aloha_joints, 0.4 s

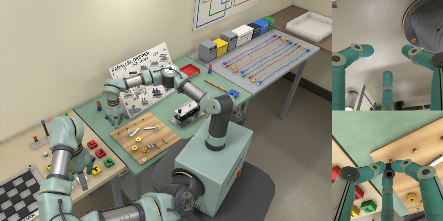R joints 96 19 -100 73 -114 100 5, 590 -100 70, 1 1 -100, -95 -31 -1, 12, tips 0 -12 146, 13 7 146, -13 7 146. L joints 140 61 -108 116 -105 131 -83, 354 323 298, 0 0 -100, 0 -100 0, 50, tips 0 33 147, 29 -16 147, -29 -17 146. Torso joints 282. Base. Camera -174 647 1130, 39 -63 -67, -84 -55 3
[2.445, 1.073, -1.878, 2.026, -1.832, 2.285, -1.441, 0.35, 0.000, 0.033, 0.147, 0.029, -0.016, 0.147, -0.029, -0.017, 0.146, 1.669, 0.330, -1.746, 1.276, -1.982, 1.743, 0.082, 0.08, 0.000, -0.012, 0.146, 0.013, 0.007, 0.146, -0.013, 0.007, 0.146, 0.282, 0.000, 0.000, 0.000]

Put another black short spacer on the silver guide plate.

[2.445, 1.073, -1.878, 2.026, -1.832, 2.285, -1.441, 0.36, 0.000, 0.033, 0.147, 0.029, -0.016, 0.147, -0.029, -0.017, 0.146, 1.836, 0.651, -1.753, 1.651, -1.951, 1.848, 0.088, 0.00, 0.000, -0.004, 0.142, 0.003, 0.001, 0.141, -0.003, 0.001, 0.140, 0.282, 0.000, 0.000, 0.000]
